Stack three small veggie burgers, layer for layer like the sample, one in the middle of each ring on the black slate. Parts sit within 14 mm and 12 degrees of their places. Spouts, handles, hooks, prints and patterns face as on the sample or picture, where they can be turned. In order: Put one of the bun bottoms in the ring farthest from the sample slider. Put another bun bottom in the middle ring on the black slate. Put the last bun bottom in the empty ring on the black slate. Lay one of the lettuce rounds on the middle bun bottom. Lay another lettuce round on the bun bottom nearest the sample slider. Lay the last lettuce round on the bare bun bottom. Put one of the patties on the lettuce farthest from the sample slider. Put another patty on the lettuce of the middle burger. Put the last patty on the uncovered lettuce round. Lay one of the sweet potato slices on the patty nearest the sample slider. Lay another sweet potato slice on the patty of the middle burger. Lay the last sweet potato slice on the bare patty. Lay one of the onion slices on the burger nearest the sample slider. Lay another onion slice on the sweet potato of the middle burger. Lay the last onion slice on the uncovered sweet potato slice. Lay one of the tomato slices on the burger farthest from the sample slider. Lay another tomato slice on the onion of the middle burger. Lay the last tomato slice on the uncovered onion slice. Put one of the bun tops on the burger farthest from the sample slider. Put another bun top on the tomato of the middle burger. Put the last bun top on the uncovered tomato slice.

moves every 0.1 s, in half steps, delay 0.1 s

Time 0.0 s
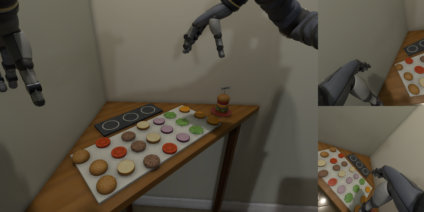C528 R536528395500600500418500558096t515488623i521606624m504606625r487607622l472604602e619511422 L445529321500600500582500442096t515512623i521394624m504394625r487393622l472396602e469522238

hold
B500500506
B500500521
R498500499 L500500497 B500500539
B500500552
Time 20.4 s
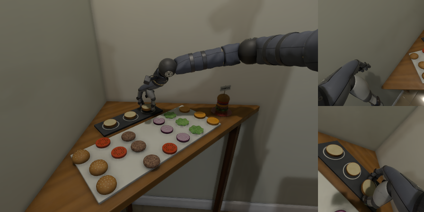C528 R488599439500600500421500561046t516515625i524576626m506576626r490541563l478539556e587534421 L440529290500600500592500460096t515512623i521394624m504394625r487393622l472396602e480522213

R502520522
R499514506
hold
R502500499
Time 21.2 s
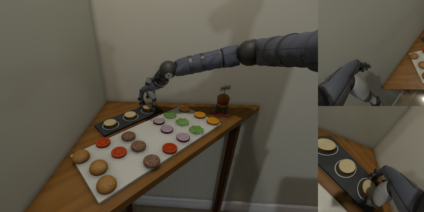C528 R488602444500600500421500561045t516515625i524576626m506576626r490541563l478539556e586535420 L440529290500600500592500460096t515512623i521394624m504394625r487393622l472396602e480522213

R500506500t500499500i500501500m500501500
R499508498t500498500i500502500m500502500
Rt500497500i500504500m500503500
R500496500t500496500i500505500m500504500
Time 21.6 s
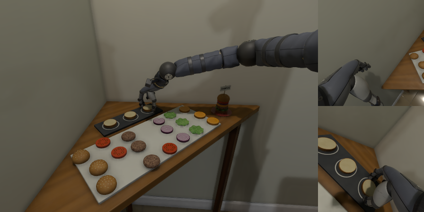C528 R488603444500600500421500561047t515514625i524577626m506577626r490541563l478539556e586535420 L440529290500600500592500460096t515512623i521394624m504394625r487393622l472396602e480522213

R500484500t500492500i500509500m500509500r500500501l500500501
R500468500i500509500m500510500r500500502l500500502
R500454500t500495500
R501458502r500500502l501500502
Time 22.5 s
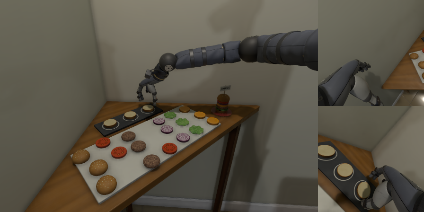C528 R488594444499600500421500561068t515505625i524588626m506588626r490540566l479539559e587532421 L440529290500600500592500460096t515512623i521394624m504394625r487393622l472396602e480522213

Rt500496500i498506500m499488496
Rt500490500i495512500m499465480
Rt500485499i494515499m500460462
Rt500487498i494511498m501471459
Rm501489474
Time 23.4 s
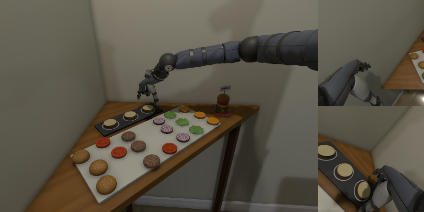C528 R488594444500600500421500561071t515488623i516606624m506543579r490540566l479539559e587532421 L440529290500600500592500460096t515512623i521394624m504394625r487393622l472396602e480522213

R517500486502502499500t500516500i500489502
R531500475503504498500t500515497i500488501
R546502461505506496500t500511491i500489495
R559504448505506493500t500505494i500489490
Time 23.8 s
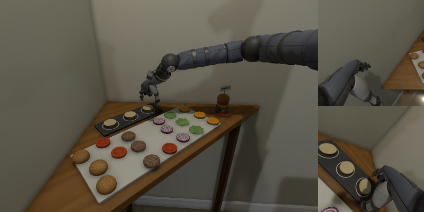C528 R492594441501600502422499563050t515504623i515594626m506543574r490540566l479539559e590532422 L440529290500600500592500460096t515512623i521394624m504394625r487393622l472396602e480522213

R570504440507508492500t500503495i500495492
R574502436507510492500t500502498i500500501
R576504432507508492500t501500498i500500498
R576504432508508491500t499500499
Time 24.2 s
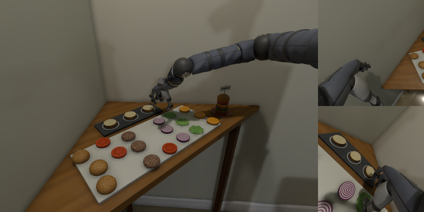C528 R506595429505600506426500567039t515510616i515585618m506543574r490540566l479539559e601531423 L440529290500600500592500460096t515512623i521394624m504394625r487393622l472396602e480522213

R577504433507510489500
R576504435505510491500
R576504435507508492500
R571506436507508492500
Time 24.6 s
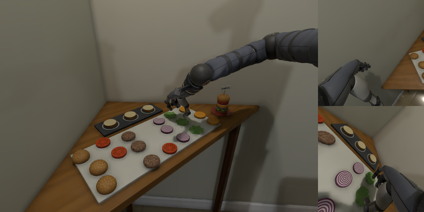C528 R523596414512599512431500572038t515510615i515584615m506543574r490540566l479539559e608530423 L440529290500600500592500460096t515512623i521394624m504394625r487393622l472396602e480522213

R563508445505508491500t501500500
R549510459504506492500
R532512472503504495500
R516512485
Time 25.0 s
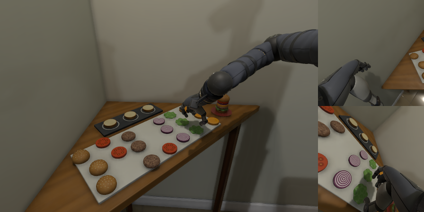C528 R537597403517597515435499576038t515510615i515584615m506543574r490540566l479539559e610532423 L440529290500600500592500460096t515512623i521394624m504394625r487393622l472396602e480522213

R505506493
hold
hold
hold
R501520502e494500499
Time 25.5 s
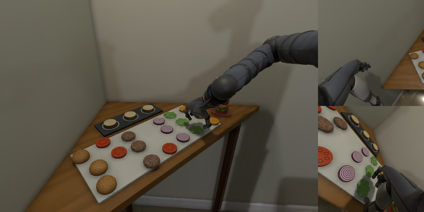C528 R539599401518597516435500576038t515510615i515584615m506543574r490540566l479539559e609533423 L440529290500600500592500460096t515512623i521394624m504394625r487393622l472396602e480522213

R501538502499500498500
R500536500
R500524500
R500512500
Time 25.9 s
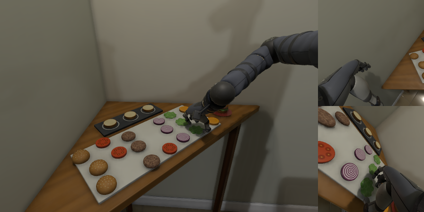C528 R540604401519597515435501576038t515510615i515584615m506543574r490540566l479539559e608534422 L440529290500600500592500460096t515512623i521394624m504394625r487393622l472396602e480522213

hold
Ri500500501
R501502502
hold
R501500502
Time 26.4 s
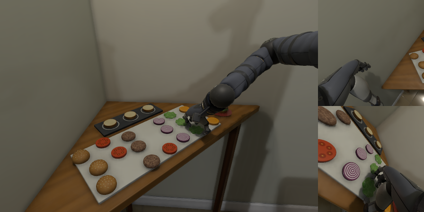C528 R539606401519597516435500576038t515510615i515583616m506543574r490540566l479539559e608534422 L440529290500600500592500460096t515512623i521394624m504394625r487393622l472396602e480522213

R501496502
hold
hold
R500498500
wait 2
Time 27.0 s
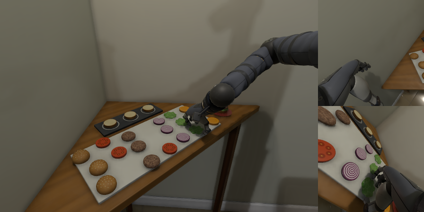C528 R540605401519597515435501576038t515510615i515584616m506543574r490540566l479539559e608534422 L440529290500600500592500460096t515512623i521394624m504394625r487393622l472396602e480522213

hold
R501506502t501508492i501492492
R503510500t501512492i501489492
R503510500t501511493i501490493
Rt499498503i500501502
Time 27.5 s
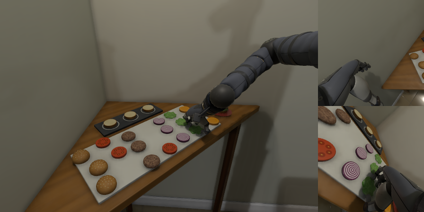C528 R540606401519597515435500576029t516516609i516578610m506543574r490540566l479539559e608534422 L440529290500600500592500460096t515512623i521394624m504394625r487393622l472396602e480522213

Rt499500502i500499500m500500497r500500498l500500498
R500500500t500502498i500497498r500500497
Rm500500497l501500497
Rt501504496m500500497r500500497
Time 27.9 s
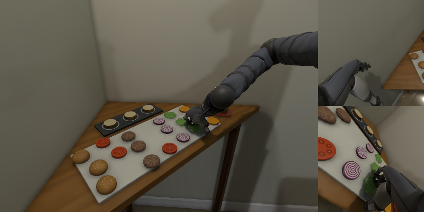C528 R540607401519597515435501576024t516519608i516573608m506543572r490540563l479539557e608535422 L440529290500600500592500460096t515512623i521394624m504394625r487393622l472396602e480522213

Ri500498499m500500497r500500497l501501498
R500498500i500499500m500500497r500501498l500501498
Rt501504501i501496501m500500505r500500505l500500504
hold
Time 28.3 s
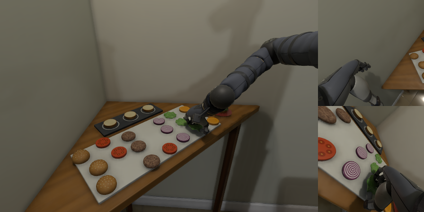C528 R540607401519597515435501576020t516522606i517571607m506543568r490541561l479540555e608535422 L440529290500600500592500460096t515512623i521394624m504394625r487393622l472396602e480522213

Ri501495500l500499504
Rt500503500i500497500
hold
R500496500t500503500
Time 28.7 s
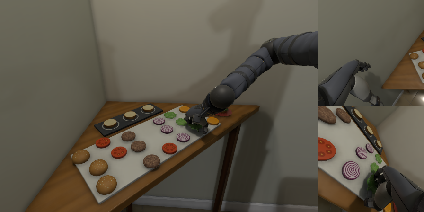C528 R540607401519597515435501576013t517527607i518566608m506543574r490540566l479539560e608535422 L440529290500600500592500460096t515512623i521394624m504394625r487393622l472396602e480522213

R500492500t500500499i500497499r500500499
R497484500t501501500i500499500
R494476502t500500499i500498499
R481470508t500502499i500497499m500500497r500500497l501500498
